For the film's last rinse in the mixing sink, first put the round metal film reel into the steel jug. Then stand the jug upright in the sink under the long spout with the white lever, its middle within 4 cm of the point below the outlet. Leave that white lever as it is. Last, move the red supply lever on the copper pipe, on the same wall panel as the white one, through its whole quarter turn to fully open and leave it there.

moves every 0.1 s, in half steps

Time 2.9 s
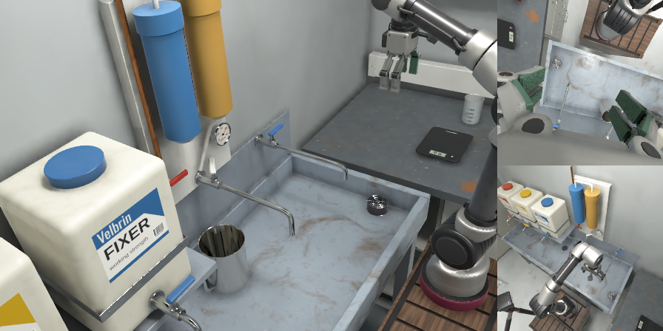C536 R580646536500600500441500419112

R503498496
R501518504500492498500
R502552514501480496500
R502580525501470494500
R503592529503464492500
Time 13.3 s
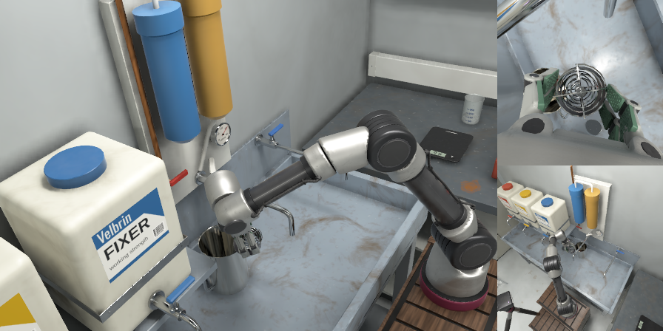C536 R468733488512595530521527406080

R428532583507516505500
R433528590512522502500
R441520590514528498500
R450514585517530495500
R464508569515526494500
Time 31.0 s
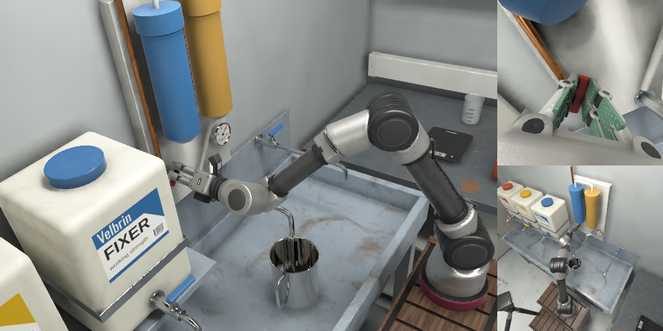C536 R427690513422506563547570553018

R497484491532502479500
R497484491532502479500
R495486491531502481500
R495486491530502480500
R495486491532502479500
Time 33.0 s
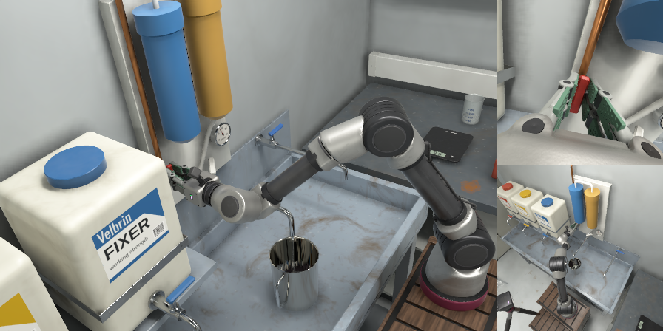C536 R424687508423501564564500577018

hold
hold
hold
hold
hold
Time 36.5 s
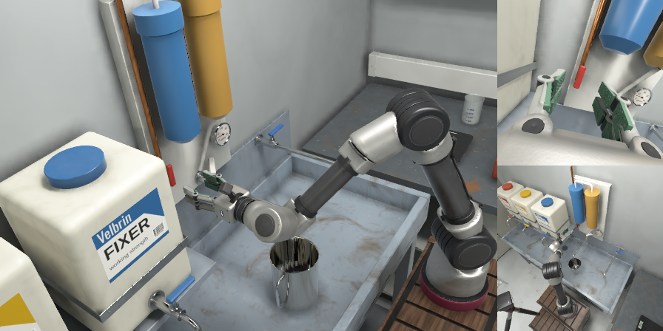C536 R445687490424500564564497576060

hold
hold
hold
hold
hold
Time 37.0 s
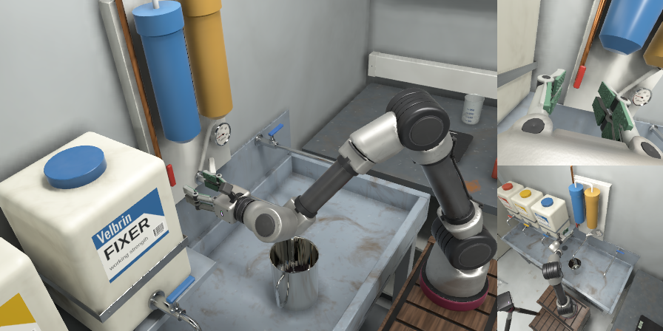C536 R445687490424500564564497576060

done
